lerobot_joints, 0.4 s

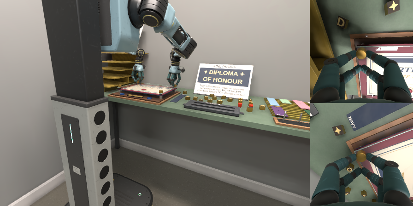R joints 61 16 -62 56 -121 84 55, 591 -128 871, 3 8 -100, -93 37 0, 17, tips 18 -16 131, 19 17 131, -19 6 127, -19 -6 127. L joints 74 23 -91 60 -102 82 -55, 566 178 870, -5 9 -99, -6 -99 -8, 16, tips 19 16 130, 19 -17 131, -19 -6 127, -19 5 127. Torso joints 749. Base. Camera -515 -559 1074, 85 45 -29, 47 -88 2
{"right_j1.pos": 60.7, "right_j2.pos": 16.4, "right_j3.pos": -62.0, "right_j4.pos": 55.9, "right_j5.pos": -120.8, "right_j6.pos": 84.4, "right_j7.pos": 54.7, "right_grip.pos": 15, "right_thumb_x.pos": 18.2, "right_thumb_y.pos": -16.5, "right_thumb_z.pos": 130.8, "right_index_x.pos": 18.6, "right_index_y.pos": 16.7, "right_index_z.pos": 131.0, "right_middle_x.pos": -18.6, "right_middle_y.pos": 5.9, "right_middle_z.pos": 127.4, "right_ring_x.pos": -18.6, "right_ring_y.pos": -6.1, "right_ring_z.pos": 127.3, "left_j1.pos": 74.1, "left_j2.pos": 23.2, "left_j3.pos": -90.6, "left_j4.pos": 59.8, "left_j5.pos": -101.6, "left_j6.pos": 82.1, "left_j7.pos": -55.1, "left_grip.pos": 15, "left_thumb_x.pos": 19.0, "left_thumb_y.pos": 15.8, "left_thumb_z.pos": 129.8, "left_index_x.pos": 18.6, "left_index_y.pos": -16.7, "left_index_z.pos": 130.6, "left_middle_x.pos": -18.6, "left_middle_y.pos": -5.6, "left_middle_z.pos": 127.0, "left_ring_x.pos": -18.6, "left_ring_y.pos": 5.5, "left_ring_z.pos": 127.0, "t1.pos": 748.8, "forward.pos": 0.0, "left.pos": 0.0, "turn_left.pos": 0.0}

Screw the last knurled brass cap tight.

{"right_j1.pos": 58.2, "right_j2.pos": 15.2, "right_j3.pos": -56.8, "right_j4.pos": 56.5, "right_j5.pos": -130.3, "right_j6.pos": 85.7, "right_j7.pos": 116.1, "right_grip.pos": 2, "right_thumb_x.pos": 18.2, "right_thumb_y.pos": -5.6, "right_thumb_z.pos": 126.9, "right_index_x.pos": 17.6, "right_index_y.pos": -1.4, "right_index_z.pos": 124.0, "right_middle_x.pos": -18.6, "right_middle_y.pos": 0.9, "right_middle_z.pos": 125.4, "right_ring_x.pos": -18.6, "right_ring_y.pos": -1.1, "right_ring_z.pos": 125.3, "left_j1.pos": 76.5, "left_j2.pos": 23.0, "left_j3.pos": -95.2, "left_j4.pos": 59.9, "left_j5.pos": -102.9, "left_j6.pos": 80.5, "left_j7.pos": -114.9, "left_grip.pos": 1, "left_thumb_x.pos": 18.8, "left_thumb_y.pos": 2.1, "left_thumb_z.pos": 124.3, "left_index_x.pos": 18.6, "left_index_y.pos": 6.8, "left_index_z.pos": 119.3, "left_middle_x.pos": -18.6, "left_middle_y.pos": 6.7, "left_middle_z.pos": 120.7, "left_ring_x.pos": -18.6, "left_ring_y.pos": -6.9, "left_ring_z.pos": 120.5, "t1.pos": 749.6, "forward.pos": 0.0, "left.pos": 0.1, "turn_left.pos": 0.0}
